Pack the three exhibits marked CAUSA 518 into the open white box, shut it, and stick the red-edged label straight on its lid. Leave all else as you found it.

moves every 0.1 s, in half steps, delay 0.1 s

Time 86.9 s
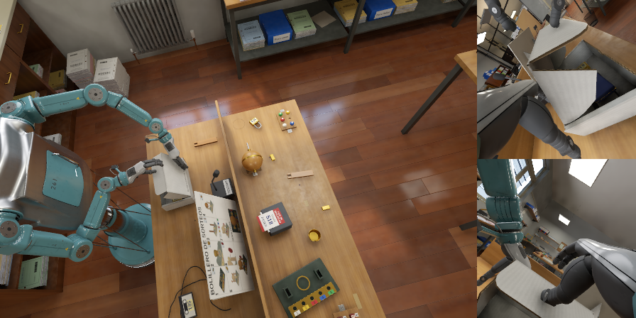C563 R380771381560572536569431522055t513511624i522581625m504581625e309768291 L396804406517599503448506585096t515512623i521394624m504393625e325713442

R491532507475492526500 L511524489
R493530507475490526500t503500500 L505514492
R497532508477490526500t503501501 L501506492
R499536506481492524500 L499504494i501500500
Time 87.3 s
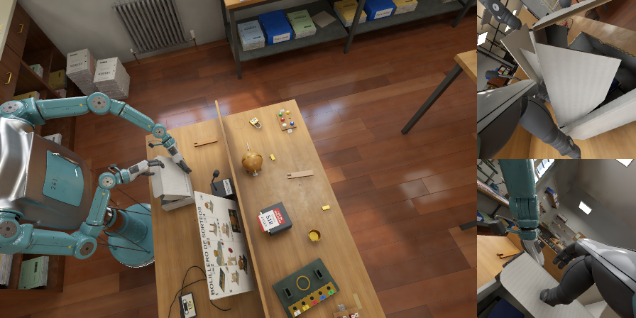C563 R377778382542588524579452538056t514510624i522581625m504581625e315766293 L398809404518598503447507585096t515512623i521394624m504393625e325719437

R504538504488496519500t503503501
R506538503493500513500t502505500e513496507 L496502498
R510534503t502507500
R512532503t502508500 Li502499500
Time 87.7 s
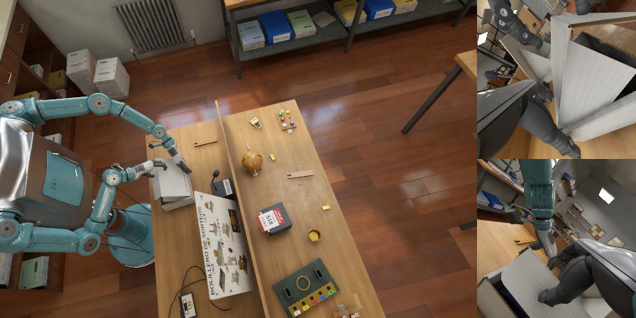C563 R376786382528595515583469546059t515507625i522581625m504581625e319764296 L398810403518598503447507584096t515512623i520395624m504393625e325719437

R510532503t501509500 Li503499500
R504532502502500496500t501509500
R498532500505500494500t501510500
R494532497505500492500t501510500 Li503500500
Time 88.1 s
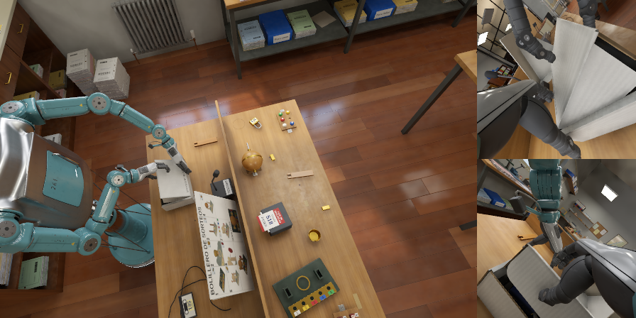C563 R377792383527595514583469546056t515509625i522581625m504581625e318765296 L398810403519598503447507584096t515512623i520394624m504393625e325719437

R494528499505500492500
R496524500t501509499 Li504500500
R500518500
R502512500502502496500t501508499
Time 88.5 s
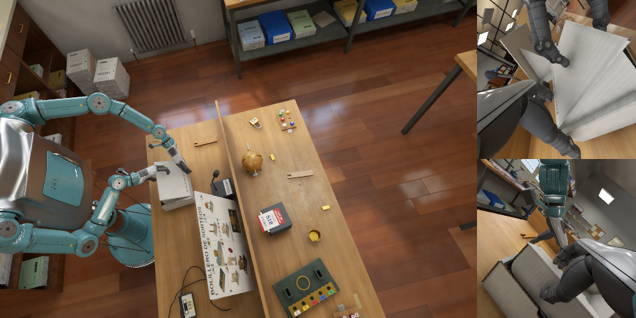C563 R375798382530594516582466546053t515513625i522581625m504581625e315766295 L398810403519598503446507584096t515512623i520394624m504393625e325719437

R502506500
Ri499500501
R504500500502500498500t501506500
hold
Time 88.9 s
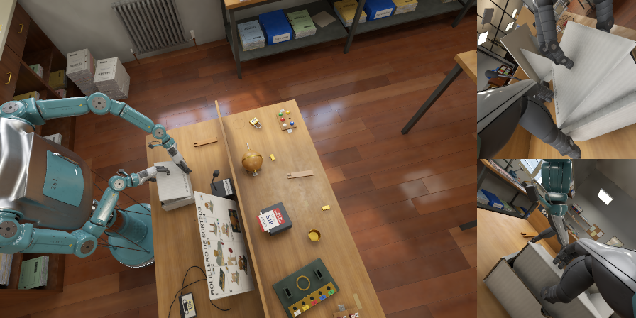C563 R375800382531594516582465545052t515514624i521581625m504581625e314766294 L398810403519598503446507584096t515512623i521394624m504393625e325719437

Rt501505500
Ri500499500 Li503501500
Li503502500
Rt501505500 Li503503500
Rt501504500 Li503503501
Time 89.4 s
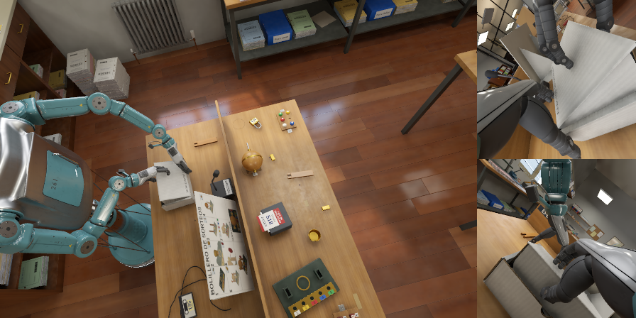C563 R375800382531594517582465545052t515514624i521581626m504581625e314766294 L398810403519598503446507584096t515512623i521396624m504393625e325719437

Li502506502
Li502508503
Ri500499499
Rt500504500 Li502507502
R502502500
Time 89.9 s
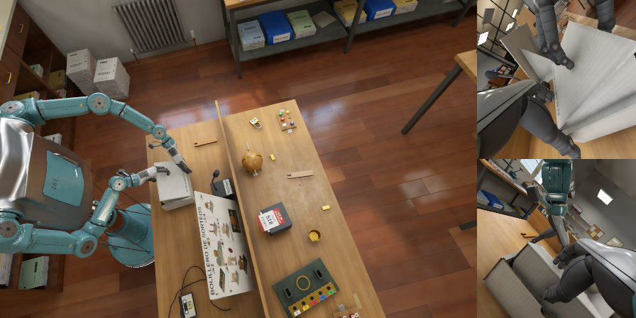C563 R375800382531594517582465545053t516513624i521581625m504581625e314766294 L399809403519598503446508584096t515512623i521399625m504393625e325719437

R498504500i500499500 Li502506501
R492506499500500500500 Li502506501
R486508497500500502500
R482516496497500506500 Li502505501
